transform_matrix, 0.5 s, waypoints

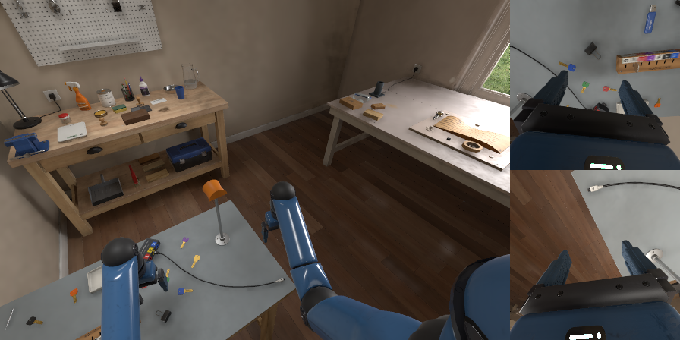R 564 -245 151, 0 0 -100, 0 100 0, 94. L 488 212 151, 0 0 -100, 0 100 0, 94. Base. Camera 112 -24 900, 73 -21 -65, -28 -96 0
right matrix: -1.000 0.000 -0.001 0.564 0.000 1.000 0.001 -0.245 0.001 0.001 -1.000 0.151; gripper: 0.094
left matrix: -1.000 -0.001 -0.001 0.488 -0.001 1.000 0.001 0.212 0.001 0.001 -1.000 0.151; gripper: 0.094
base: 0.000 0.000 0.000

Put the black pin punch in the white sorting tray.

right matrix: -1.000 0.001 0.000 0.564 0.001 1.000 0.000 -0.244 0.000 0.000 -1.000 0.152
left matrix: -1.000 -0.001 0.000 0.487 -0.001 1.000 0.000 0.212 0.000 0.000 -1.000 0.152
base: 0.022 -0.014 -0.037
